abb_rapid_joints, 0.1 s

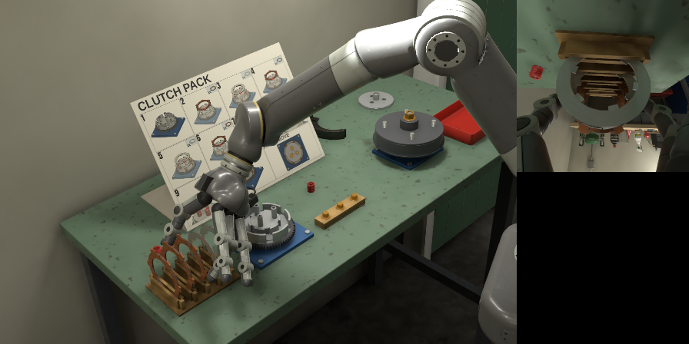R joints -14 29 -6 98 45 55 155, 679 267 71, 23 64 -73, -94 35 1, 121, tips 0 -73 176, 30 125 157, 0 71 178, -30 125 157. Torso joints 623. Base. Camera 55 1055 897, 42 -72 -55, -88 -46 -7
MoveAbsJ [-13.8,29.3,-6.0,97.6,45.5,55.1,154.7], vmax, fine, tool0;
g_MoveTo 121.2;
Set_thumb [0.0,-73.3,176.2];
Set_index [30.3,124.9,156.7];
Set_middle [0.0,71.2,178.2];
Set_ring [-30.3,124.9,156.7];
Set_torso [622.7];
Set_base [0.0,0.0,0.0];

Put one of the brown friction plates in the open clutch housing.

MoveAbsJ [-13.6,29.7,-5.7,98.2,46.5,54.4,153.7], vmax, fine, tool0;
g_MoveTo 122.0;
Set_thumb [0.0,-73.8,176.2];
Set_index [30.3,124.8,156.8];
Set_middle [0.0,71.8,178.5];
Set_ring [-30.3,124.8,156.8];
Set_base [-0.2,0.0,0.0];
